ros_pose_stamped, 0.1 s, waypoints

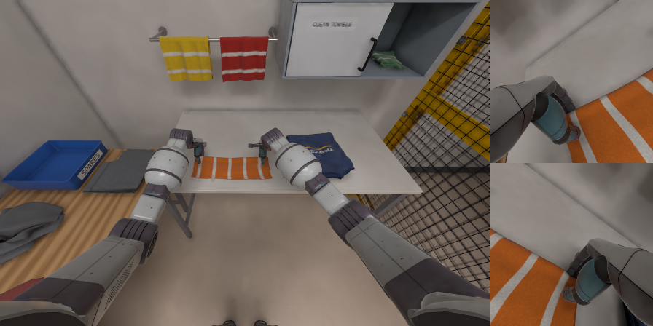R 820 -105 22, -6 0 -100, 100 -1 -6, 30, tips 21 31 154, 30 80 155, 6 81 155. L 830 264 22, -7 0 -100, -100 0 7, 36, tips 21 -27 154, 30 -84 155, 6 -83 154. Base. Head 0 48. Camera 114 0 761, 67 0 -74, 0 -100 0
right_pose: {position: {x: 0.8201, y: -0.1049, z: 0.0224}, orientation: {x: -0.711, y: -0.702, z: 0.023, w: 0.021}}
right_gripper: {position: 0.0296}
right_thumb: {thumb_x: 0.0206, thumb_y: 0.0305, thumb_z: 0.1541}
right_index: {index_x: 0.0297, index_y: 0.0800, index_z: 0.1551}
right_middle: {middle_x: 0.0058, middle_y: 0.0810, middle_z: 0.1547}
left_pose: {position: {x: 0.8305, y: 0.2636, z: 0.0222}, orientation: {x: 0.705, y: -0.708, z: -0.023, w: 0.024}}
left_gripper: {position: 0.0359}
left_thumb: {thumb_x: 0.0210, thumb_y: -0.0272, thumb_z: 0.1535}
left_index: {index_x: 0.0295, index_y: -0.0839, index_z: 0.1546}
left_middle: {middle_x: 0.0059, middle_y: -0.0832, middle_z: 0.1542}
base: {forward: 0.0000, left: 0.0000, turn_left: 0.000}
head: {pan: -0.001, tilt: 0.836}

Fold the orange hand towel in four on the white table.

right_pose: {position: {x: 0.8230, y: -0.1059, z: 0.0194}, orientation: {x: -0.711, y: -0.702, z: 0.017, w: 0.014}}
right_gripper: {position: 0.0202}
right_thumb: {thumb_x: 0.0218, thumb_y: 0.0363, thumb_z: 0.1539}
right_index: {index_x: 0.0298, index_y: 0.0750, index_z: 0.1551}
right_middle: {middle_x: 0.0058, middle_y: 0.0763, middle_z: 0.1547}
left_pose: {position: {x: 0.8338, y: 0.2637, z: 0.0192}, orientation: {x: 0.705, y: -0.709, z: -0.022, w: 0.023}}
left_gripper: {position: 0.0285}
left_thumb: {thumb_x: 0.0211, thumb_y: -0.0327, thumb_z: 0.1535}
left_index: {index_x: 0.0295, index_y: -0.0805, index_z: 0.1546}
left_middle: {middle_x: 0.0059, middle_y: -0.0804, middle_z: 0.1542}
base: {forward: 0.0001, left: 0.0000, turn_left: 0.000}
head: {pan: -0.010, tilt: 0.837}
